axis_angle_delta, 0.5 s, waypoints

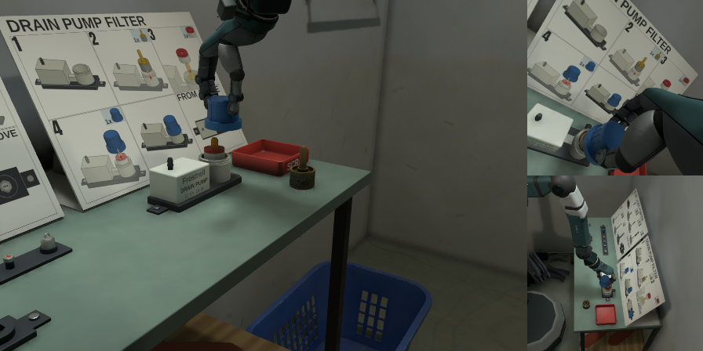R 575 -4 961, 0 0 -100, 100 -4 0, 40, tips 15 19 124, 21 73 125, 4 74 125. Base. Camera -42 487 1122, 68 -65 -33, -68 -73 2

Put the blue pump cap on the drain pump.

position: 2.0 0.3 -1.4; rotation: -0.01 0.01 1.00 0.5; gripper: 2.5; thumb: 0.0 1.6 -0.3; index: 0.0 -1.0 -0.2; middle: 0.0 -0.6 -0.1
base: 0.0 0.0 0.0
